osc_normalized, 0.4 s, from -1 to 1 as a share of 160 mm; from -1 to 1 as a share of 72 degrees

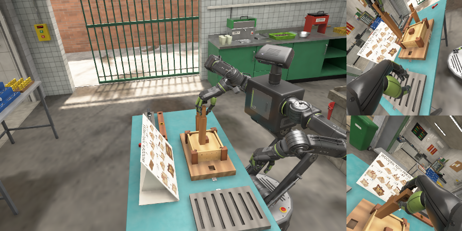R 510 62 344, 25 -7 -97, 93 -25 26, 16, tips 15 30 124, 24 60 126, 6 61 125, -10 43 56, -22 42 51. L 402 382 195, 1 0 -100, -50 87 0, 19, tips 15 -30 125, 24 -64 126, 6 -64 125, -10 -41 66, -22 -39 59. Base. Camera 997 945 903, -30 -82 -49, -92 38 -6

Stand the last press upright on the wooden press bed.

[-0.068, 0.395, -0.427, 0.002, -0.001, 0.002, 0.99, 0.000, 0.000, 0.000, 0.000, 0.000, 0.000, 0.000, 0.000, 0.000, 0.000, 0.000, 0.000, 0.000, 0.000, 0.000, 0.000, 0.000, 0.000, 0.000, 0.000, 0.000, 0.60, 0.000, 0.000, 0.000, 0.000, 0.000, 0.000, 0.000, 0.000, 0.000, 0.000, 0.000, 0.000, 0.000, 0.000, 0.000, 0.000, 0.000, 0.000]
